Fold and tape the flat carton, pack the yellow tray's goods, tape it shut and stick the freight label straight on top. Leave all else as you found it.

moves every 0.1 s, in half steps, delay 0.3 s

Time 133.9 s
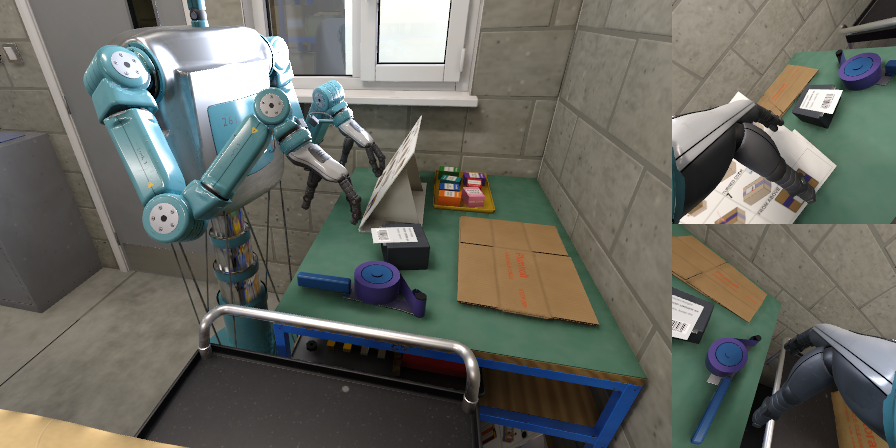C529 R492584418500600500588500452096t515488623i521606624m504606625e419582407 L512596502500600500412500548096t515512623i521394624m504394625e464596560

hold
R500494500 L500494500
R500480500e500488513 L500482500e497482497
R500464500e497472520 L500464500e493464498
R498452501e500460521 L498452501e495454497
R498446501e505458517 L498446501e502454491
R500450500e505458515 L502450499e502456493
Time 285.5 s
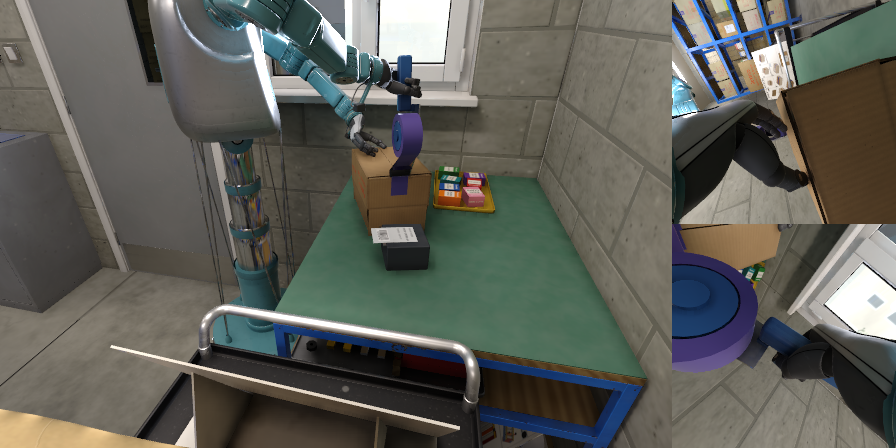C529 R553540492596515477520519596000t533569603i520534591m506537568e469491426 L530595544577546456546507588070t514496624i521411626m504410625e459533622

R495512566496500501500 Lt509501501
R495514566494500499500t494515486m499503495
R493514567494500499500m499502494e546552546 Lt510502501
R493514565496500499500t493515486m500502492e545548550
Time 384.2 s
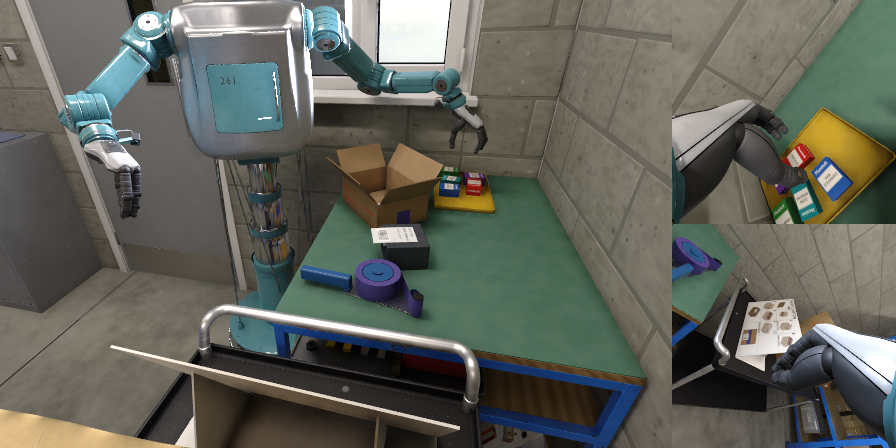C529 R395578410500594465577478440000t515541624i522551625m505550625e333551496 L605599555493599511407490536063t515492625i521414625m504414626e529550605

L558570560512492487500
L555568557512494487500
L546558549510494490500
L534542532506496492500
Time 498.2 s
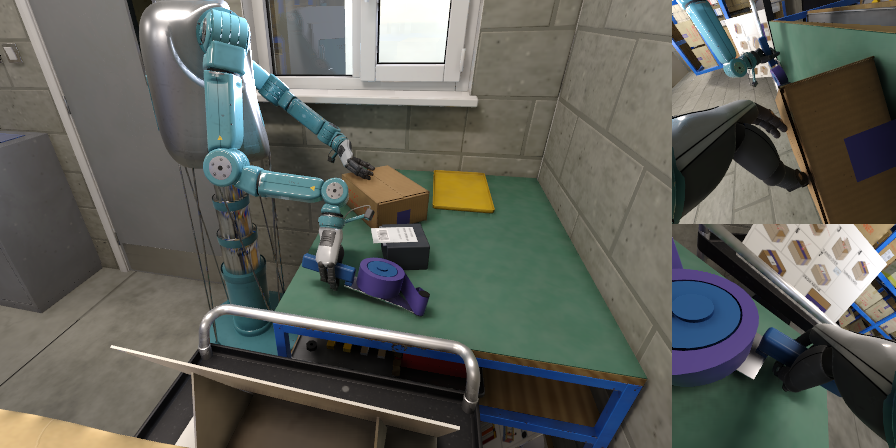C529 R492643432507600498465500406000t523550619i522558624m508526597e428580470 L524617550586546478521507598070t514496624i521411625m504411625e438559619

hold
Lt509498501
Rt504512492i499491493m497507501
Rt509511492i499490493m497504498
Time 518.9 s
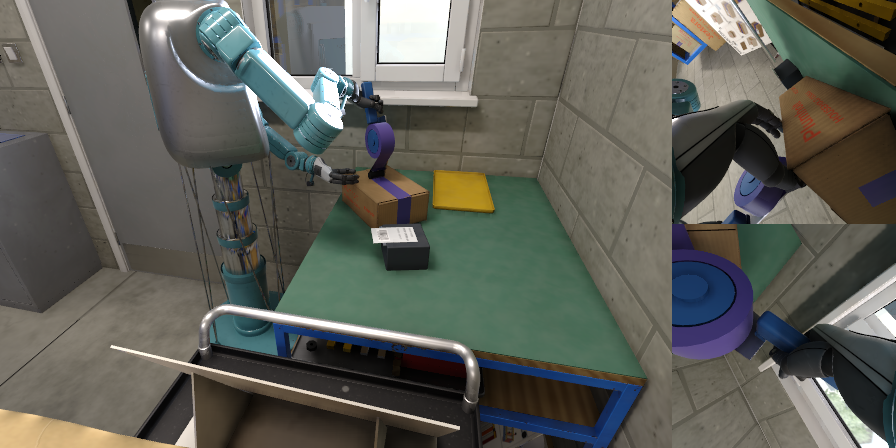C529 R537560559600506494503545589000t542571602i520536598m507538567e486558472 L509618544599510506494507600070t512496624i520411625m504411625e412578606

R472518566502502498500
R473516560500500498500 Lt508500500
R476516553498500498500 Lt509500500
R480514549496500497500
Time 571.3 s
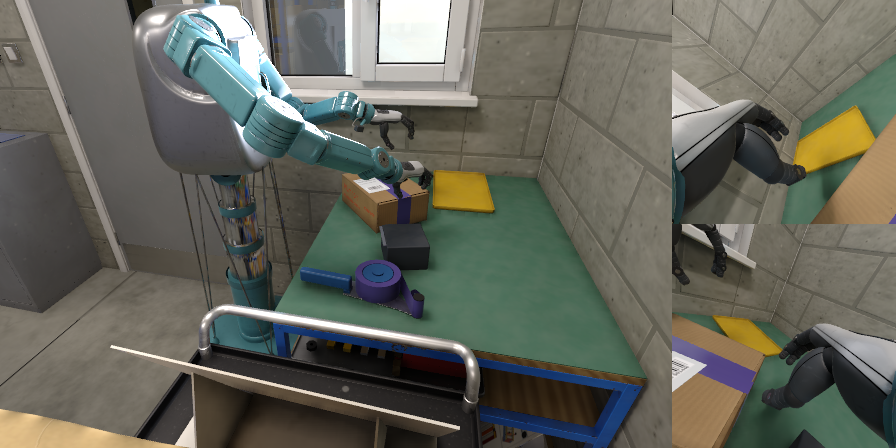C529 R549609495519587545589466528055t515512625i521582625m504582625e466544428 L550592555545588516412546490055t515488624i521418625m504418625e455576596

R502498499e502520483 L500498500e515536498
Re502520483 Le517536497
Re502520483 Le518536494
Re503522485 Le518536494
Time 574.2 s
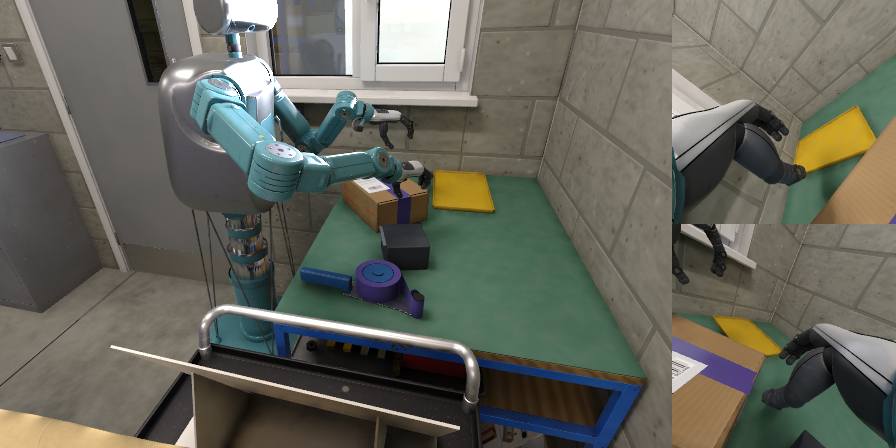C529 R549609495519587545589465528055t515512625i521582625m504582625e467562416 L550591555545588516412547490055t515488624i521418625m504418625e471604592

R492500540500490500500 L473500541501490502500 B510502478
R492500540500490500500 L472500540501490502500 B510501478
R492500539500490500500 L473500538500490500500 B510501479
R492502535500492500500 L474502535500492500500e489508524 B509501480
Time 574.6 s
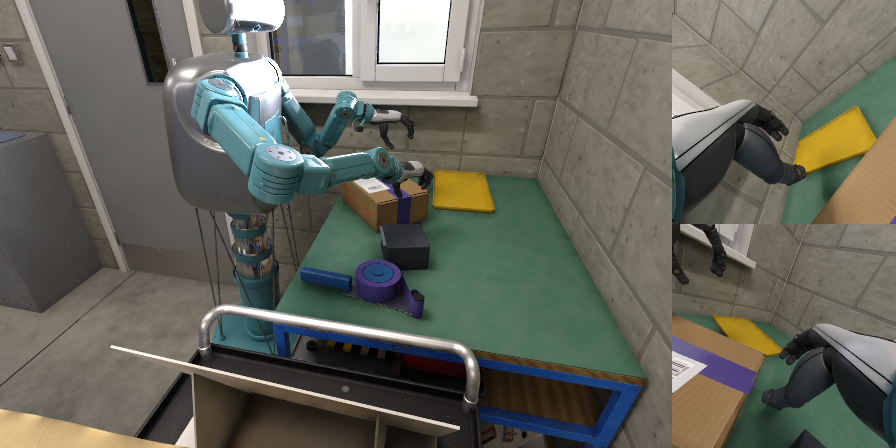C529 R549609495519587545590466528055t515512625i521582625m504582625e467563416 L550592555545588516412547490055t515488624i521418625m504418625e475607593

R492500535500492500500 L476500535500492500500e490506523 B509501482
R493500532500494500500 L479500531501492502500 B508501483
R495500525500494500500 L482500526501494502500 B506501486
R494502521 L486500520500496500500 B505501489
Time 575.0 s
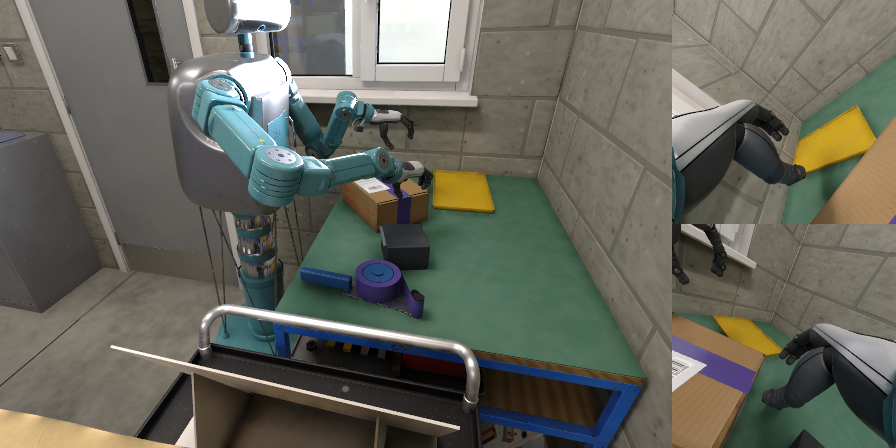C529 R549609495519587545589466529055t515512625i521582625m504582625e467564416 L550592555545588516412547490055t515488624i521418625m504418625e480609593

R495500515500496500500 L489500515500496500500 B504501492
R498500510 L494500508 B502500495
L497500503
hold
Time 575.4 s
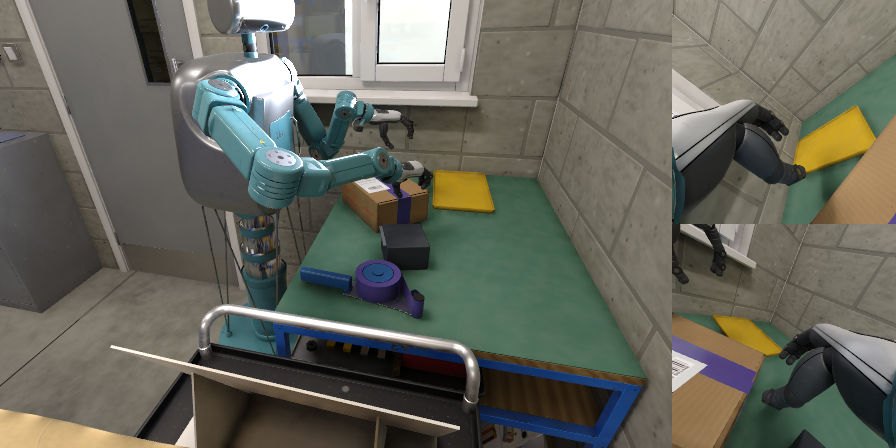C529 R549609495519587545590466528055t515512625i521582625m504582625e467565416 L549592555545588516412547490055t515488624i521418625m504418625e484610594

hold
hold
hold
hold
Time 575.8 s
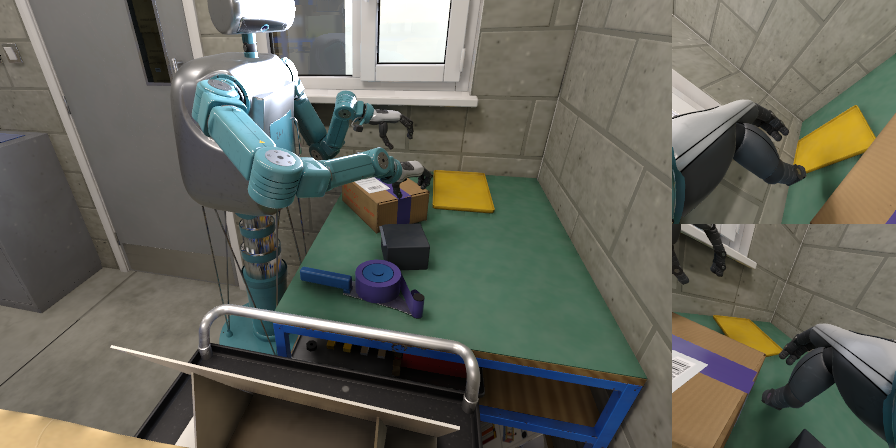C529 R548609495519587545589466529055t515512625i521582625m504582625e467565416 L549592555545588516412546490055t515488624i521418625m504418625e484610593

R500504500 L495508510499498496500
R500510500 L494518522495496491500
R501518501 L487536542491494484500
R501524501 L484548559488492478500
R503530500 L476558568485490475500
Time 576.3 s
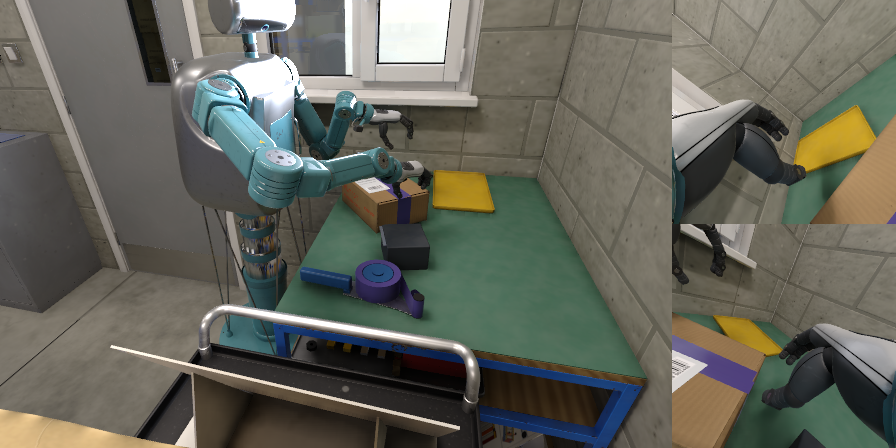C529 R549610495519587545589466529055t515512625i521582625m504582625e467565416 L549592556545588516413547489055t515488624i521418625m504418625e483611594

R501532499 L469560570484488474500e400498601
R501534499 L461560564481488474500e399486594
R501534499 L453560558480490475500
R503534500500498500500 L442562543480492478500
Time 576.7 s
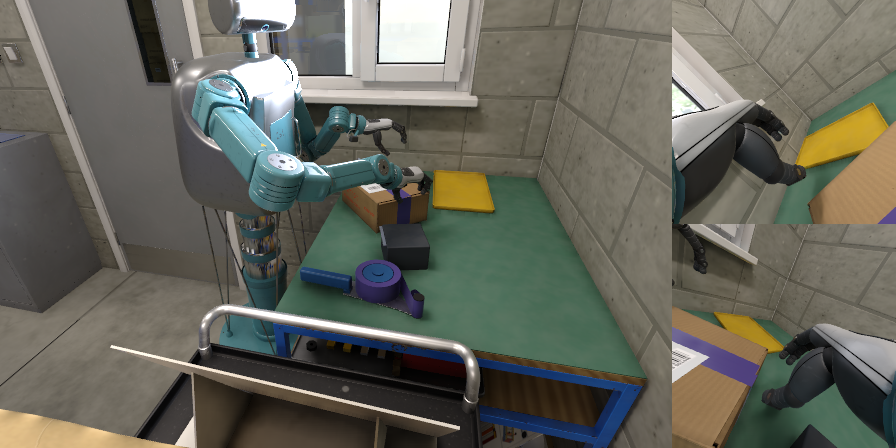C529 R549614495519587545589466529055t515512625i521582625m504582625e467568417 L546601567557582512421558480055t515488624i521418625m504418625e467614611

R503534500 L434562526481496482500
R501534499 L429562503482502489500e431474531
R500534500 L430562486482508495500e448476521
R501530499 L436558472484510501500e460484510
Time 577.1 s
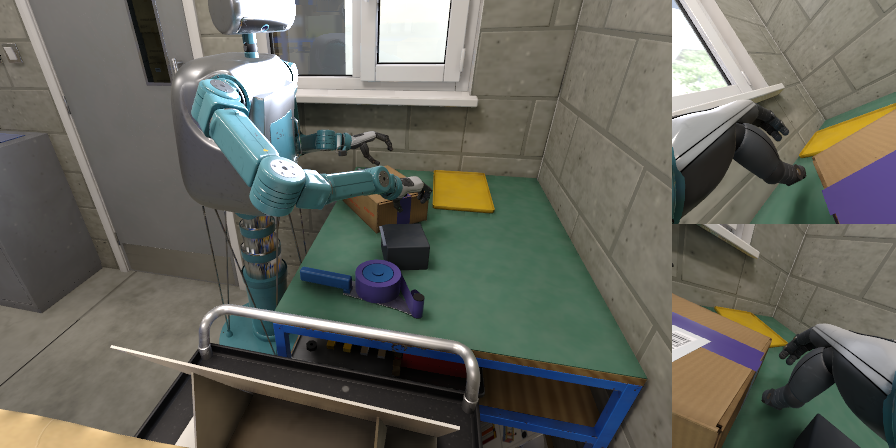C529 R549621495519587545589466529055t515512625i521582625m504582625e467571418 L537613579570572505434567466055t515488624i521418625m504418625e446610628

R501528499 L446552468486512505500
R500522500 L461538473490510507500
R501514501 L475524482494506505500
R501506501 L488512492
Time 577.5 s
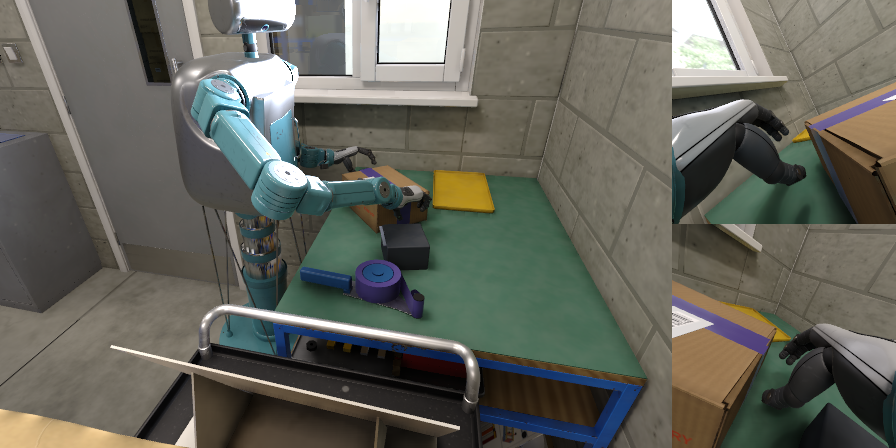C529 R550628495518587545589466529055t515512625i521582625m504582625e467574420 L522626576573568493435565461055t515488624i521418625m504418625e434605633

L497504497
hold
hold
R497500503 L502500496
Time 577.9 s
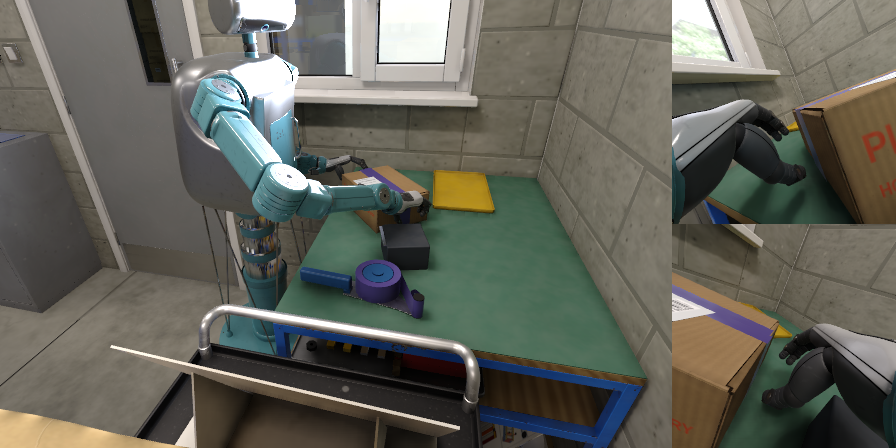C529 R550632495518587545589466529055t515512625i521582625m504582625e468576421 L516632572570570486431561461055t515488624i521418625m504418625e431604633

R496500507 L502500490
R494500514 L505500485
R492500521 L508500479
R491500522 L509500478
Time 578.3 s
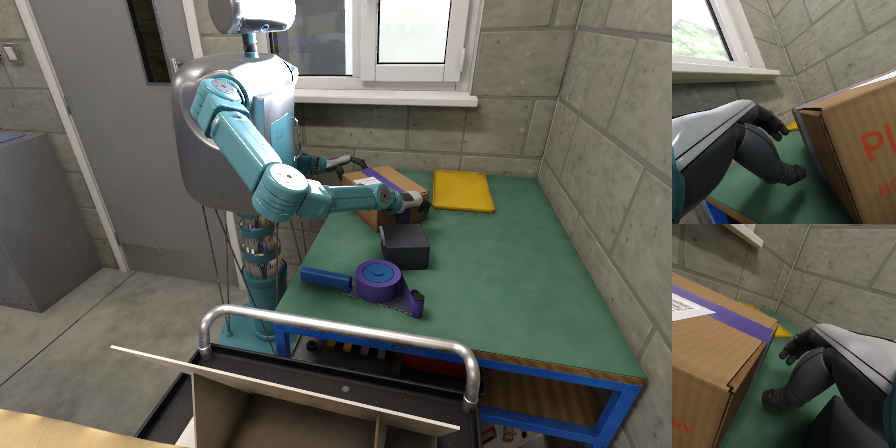C529 R550632495519587545589466529055t515512625i521582625m504582625e467576421 L516632572570570486431561461055t515488624i521418625m504418625e431605632

R491500519 L508498479
R494498514 L506498486
R497496508 L503496492
R500488506 L504488493
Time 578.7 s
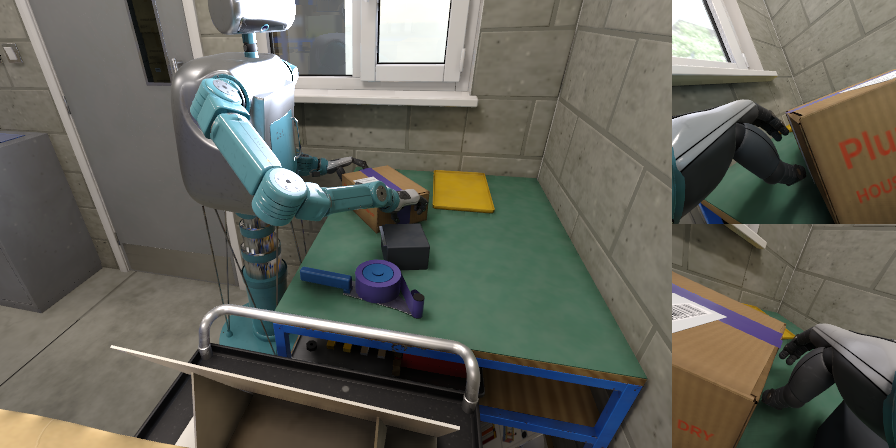C529 R548632499518587545589466529055t515512625i521582625m504582625e466579423 L518632568570570487431561461055t515488624i521418625m504418625e431607628

R501480504 L506480495t502501500
R501478504t503500500i501500500 L506478495t503500500i502499500
R500482506t504500500 L504482496t504500500
R500488506t504501500
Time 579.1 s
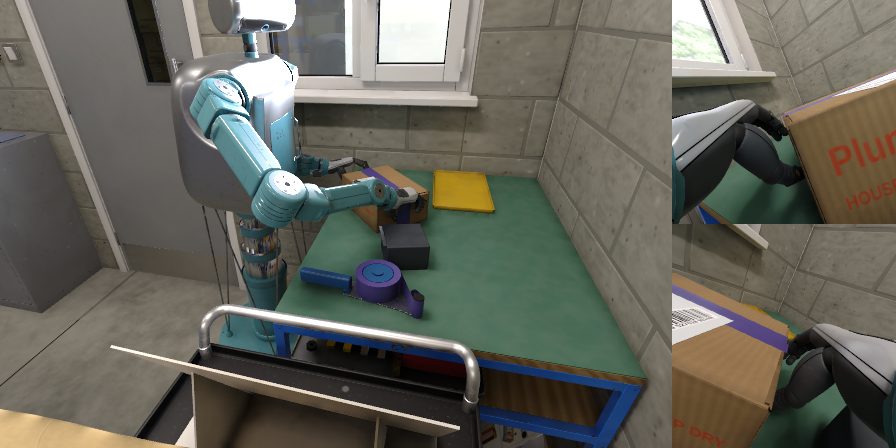C529 R548631501519587545589466529055t513511624i520582625m504582625e466580423 L518631566570570487431561461055t513488624i520419625m504418625e432608626

Rt505501500i502500500 Lt505499500i502498500
hold
Rt506501500 Lt506498500i503498500
Rt506502500i502500500
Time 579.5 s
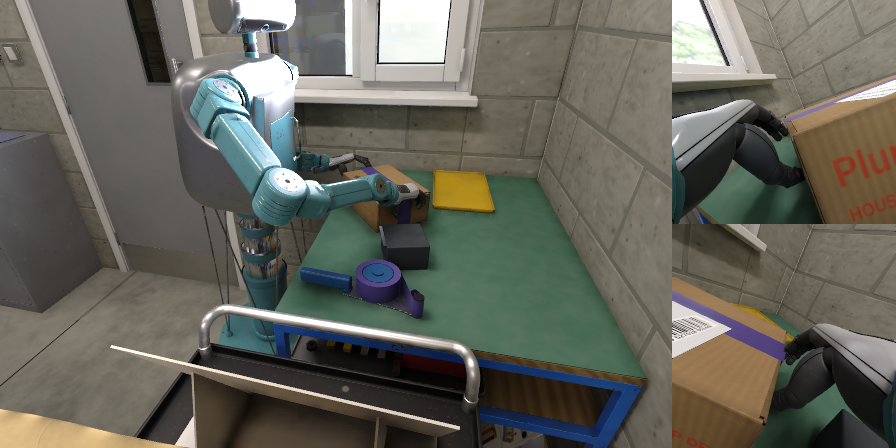C529 R548628500519588545589466529056t513511624i520582625m504582625e467579422 L519628566570570487431561461056t513490624i520419625m504418625e432609626

R497496506 Lt506498501
R499496501t506502500 L501498499499502499500t506498501
R500498497t506502500i502500500 L503498503t506498501
R502504493503500500500t506502500 L503504506499504499500t506498500
R503512489500502500500 L503512506
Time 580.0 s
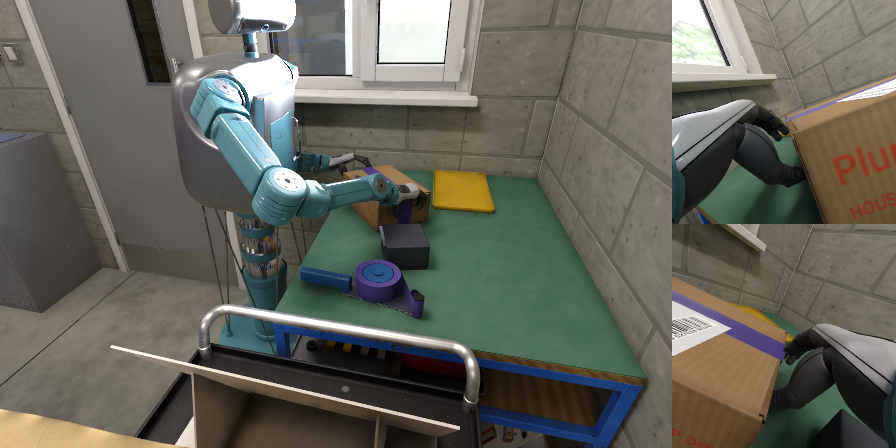C529 R548628500519588544589466529056t514511624i521582625m504582625e467578422 L519628566570570487431561461056t514489624i522418625m504418625e432609626

R503522492500502500500 L503522503i499500500
R501526499t501500500i499500500 L504526499i498501500
R497520508t497499500 L505520490t501500500
R494510514t496499500 L506510483t501501500
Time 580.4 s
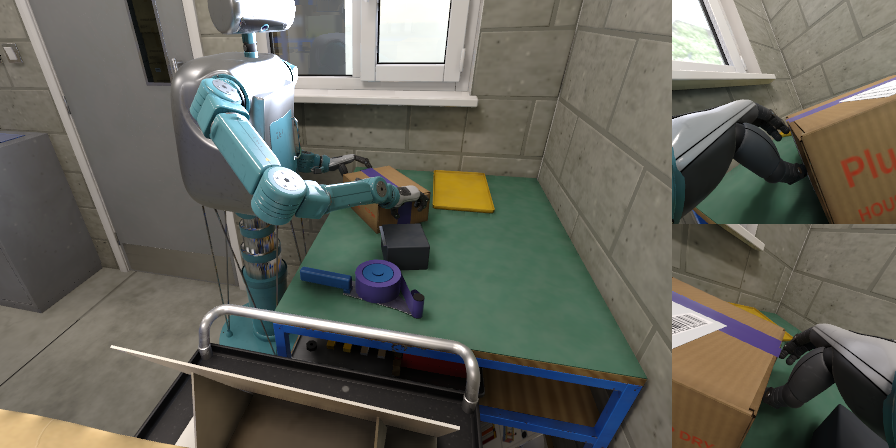C529 R549629498519587545590466529054t519513624i522582625m504582625e466578422 L519630567570570485431561462054t518487625i523417625m504418625e432608628

R492504515t497498500 L508504482t502502500e513510488
R494504514 L508502482t504503500e513508491
Lt506504500e506506492
R495504513t503497501 Lt507505501
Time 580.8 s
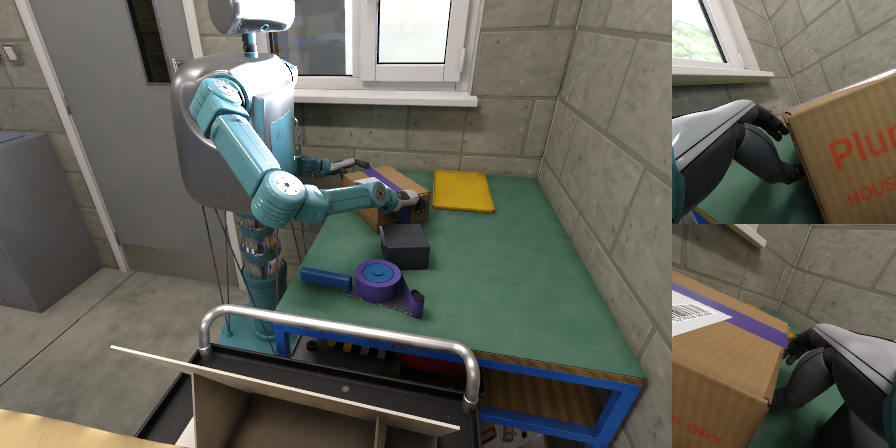C529 R548633500519587545590466528054t514513624i521582625m504582625e466581423 L520633566570570486431561462052t514485624i520417625m504418625e433608627

Lt508505501
Rt504497501 Lt509506501i503501501
Rt505497501 Lt510506501
Rt506497501i503500501 Lt511507501i503501501
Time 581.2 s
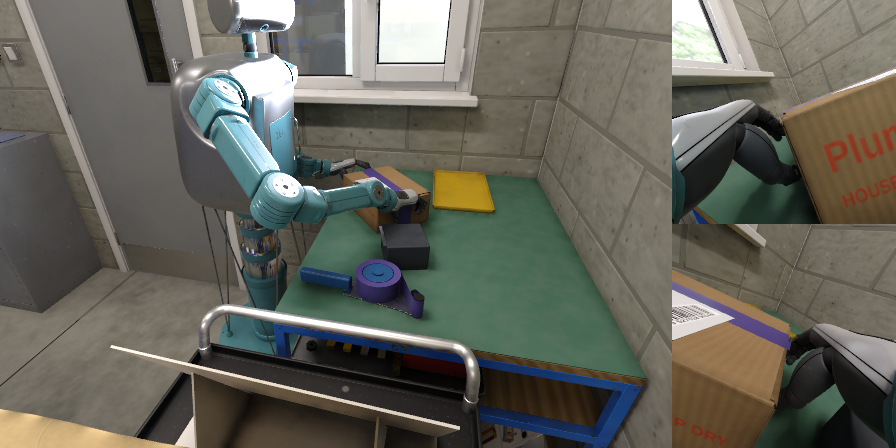C529 R548632500520587544590465528054t512513624i520582625m504582625e465582424 L520633565570570487432562461053t512485624i518418625m504418625e434609626

Li504501500
R497500511t507496500 L506502486t512507500i504501500
R497496511t507496500i503500500 L508496488t513508500
R497488511t508496500 L509488486i505501500
R497480514t509497500 L508482488t512507500
R497478517 L505480487t512504500i504497501
R494482520t510499500i504502500 L505484487i504495501
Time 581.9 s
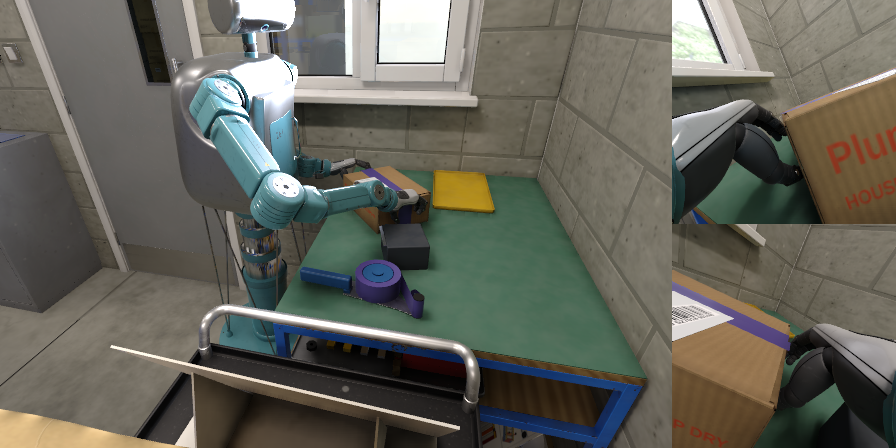C529 R548632499520588544590466528055t512512625i520581626m504582625e465582423 L521632565570570487431561461054t513488624i520420625m504418625e434609626

R494490520t511499500i504503500 Lt511502500
Rt512499500 Li504494500
Rt512499500 L503494489t511501500i504493500
R492494521t513499500 Li504492500
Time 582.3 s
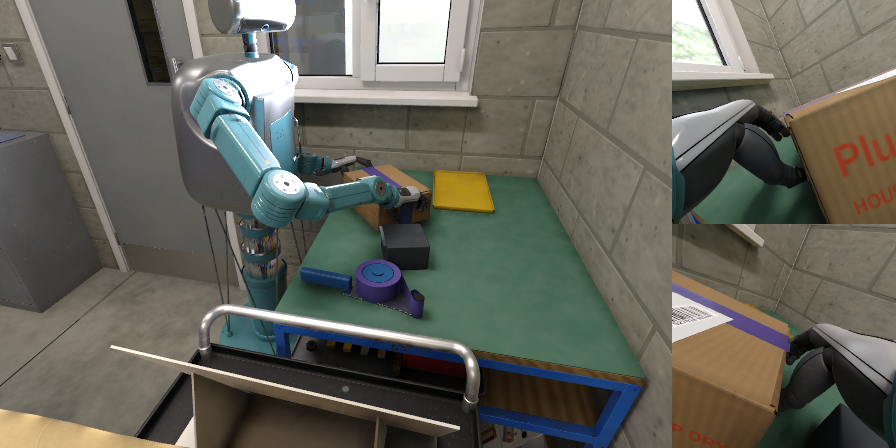C529 R549630499520588543590466528055t512510624i520580625m504582625e466580423 L521630565570570487431561462056t515491624i521423625m504418625e434609625

Rt513499500i504503500 Lt511501501
Rt513500500 Li504493501
Rt514500500i505503501
Lt511502500
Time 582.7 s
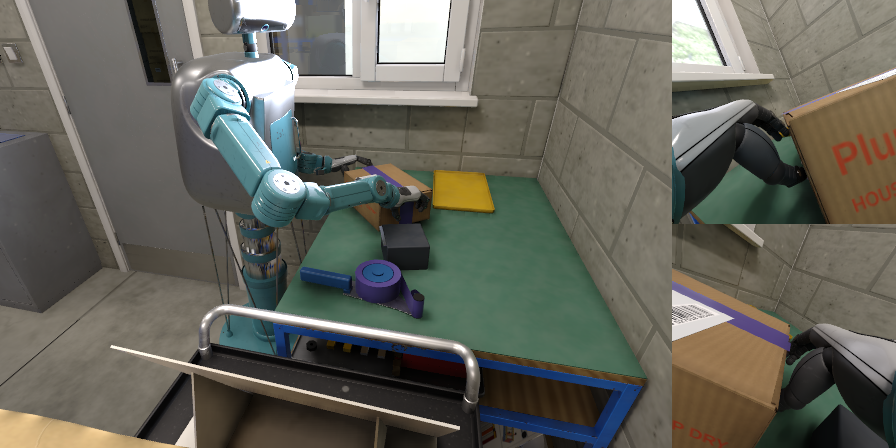C529 R549629498520588543590466528055t512511624i520581625m504582625e466580423 L521629565570570487431561461055t515489624i521420625m504418625e434609625

Rt514499501 Lt508503500i502496500
R492492521 L505496487t502497500i500502500m500502500
R498490521506498500500t514499500 L512492489497506497500t501493499i500506499m500503500
R504484519506502500500t514499500 L523486490499508499500t503491499i501507499
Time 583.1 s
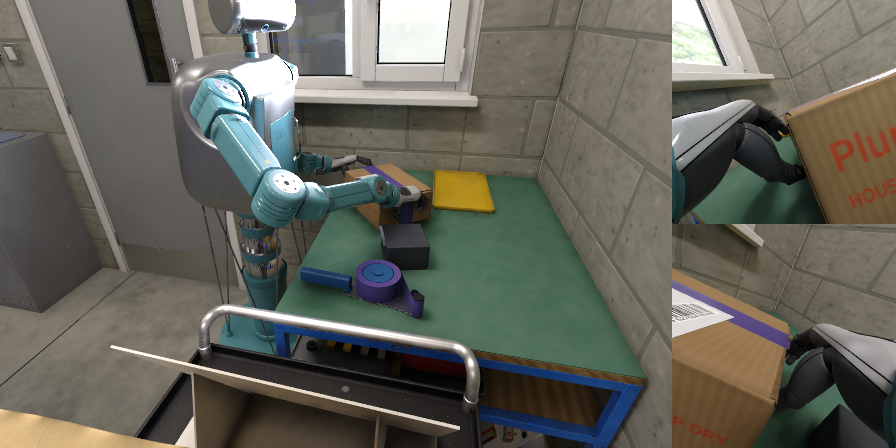C529 R549629498520588543590466528055t514512624i521582626m504582625e466580422 L521629565570571487431561461055t515488625i522417626m504418625e434609625

R512476519504504502500i503503500 L537478493499510499500t504493499
R519468518503506500500 L547472495499512499500t504497500i503504500
R525462518504508499500i502504500 L554466493499514499500t505500500i503503500m500499500
R526462517506508500500 L557466494499516499500t505502500i503502500
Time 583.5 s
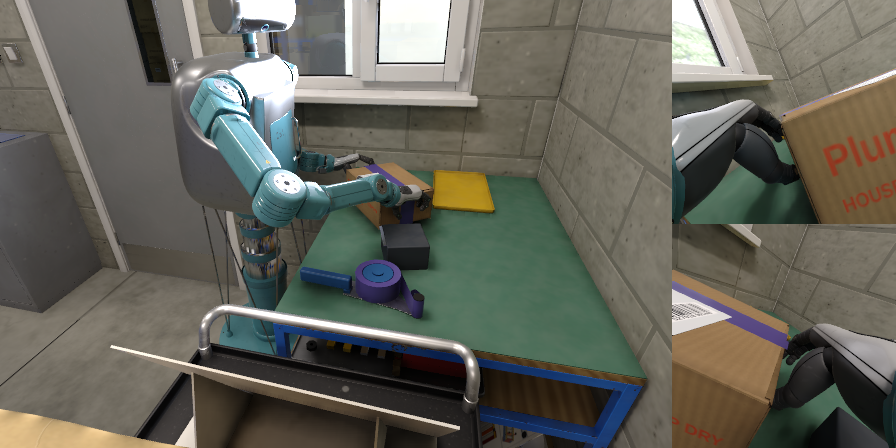C529 R550628498520588543591466526055t515511625i522581626m504582625e466580423 L524628565570570486430561463049t511484624i518418625m504421625e436609626

R528462515506508500500t513501499i501504499 L558466492497516500500e560494521
R528464512504510499500 L560468491497516500500t505503501m500499500
R528470510504510499500i501504499 L560474485499516499500t505503501i504501500
R531476504504510499500t513503500i501504500 L560480480499516499500m500499500
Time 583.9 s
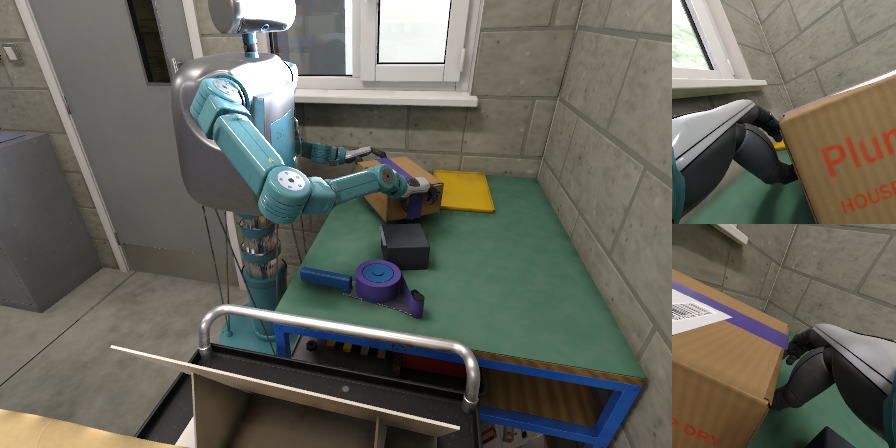C529 R557622498523588541592467520056t515510625i522581626m504582625e469579424 L536622566568570480428561468049t510483623i517418625m504420625e444609629

R531482498506510500500t513503500 L560486474499516499500t505504501
R531486498506510500500 L560490471499516499500
R531486495504512499500t513503500 L561492468499516499500e560494491
R533486497504512499500t513504500i502503501 L561492468499516499500e561492492
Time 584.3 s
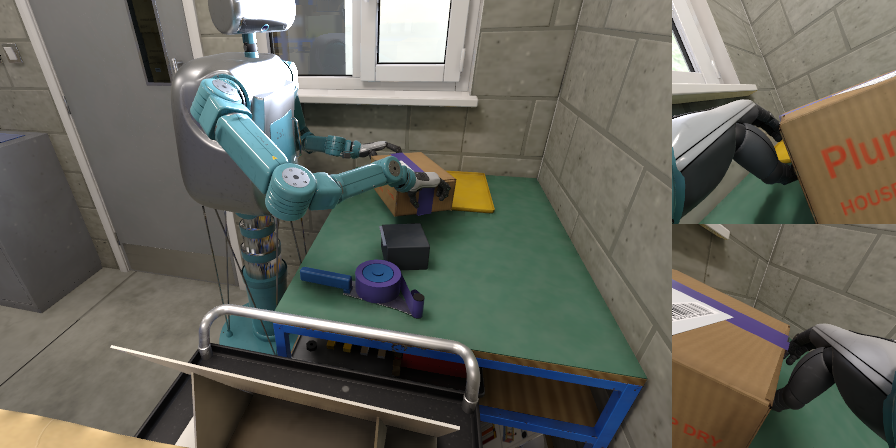C529 R563618495527588539593466512057t515510624i521582625m504582625e472578426 L548618565566570475425561473050t510483624i518418625m504419625e455608631

R533488497506510500500 L559492467499516499500e557490488
R534488496506510500500t514504500 L559492464499518499500e554490485
R531488493504510499500 L557492461497518497500e552490482
R530490491504510499500 L554496458497516497500
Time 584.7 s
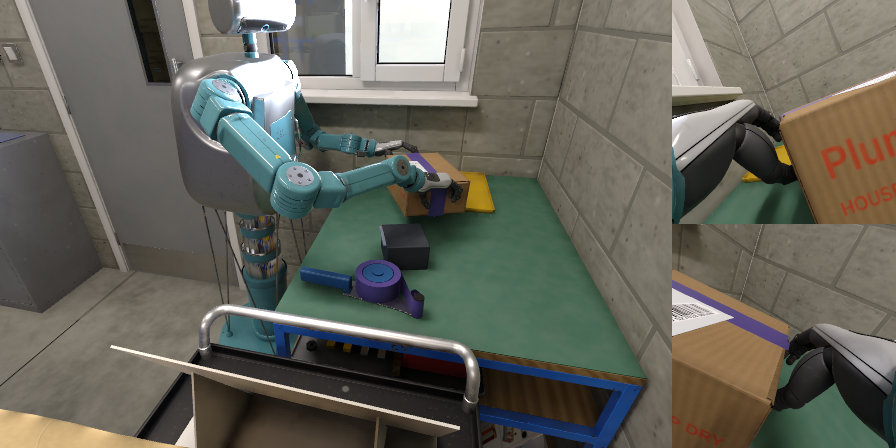C529 R571617491530588537594466504056t514511624i521583625m504582625e474578428 L562617561564571470423561480050t510484624i518418625m504419625e467607630

R529490487504510499500i502501500 L551496452499516499500
R528492483504510499500 L549496447499516499500
R526492481504510499500 L546496444499516499500
R526492481504510499500t514504499 L545498442499516499500
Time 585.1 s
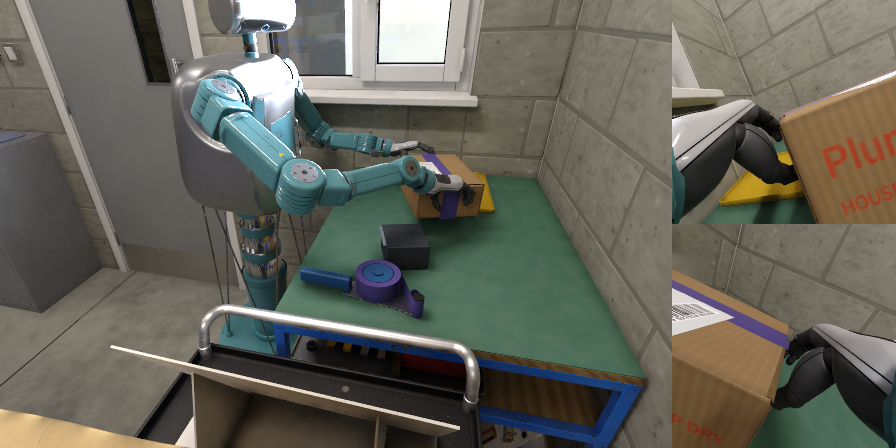C529 R577617485533588534594466497056t514512624i521583626m504582625e476577430 L574617556561570464422561486050t510484624i518419625m504419625e478605627

R529490481504508499500t515504499i502500500 L545496439499516499500
R529490481504508499500 L545496439496516498500
R528492480504510499500 L543496438496516498500e547482456
R525494480506510497500 L539498436499514499500e546482455
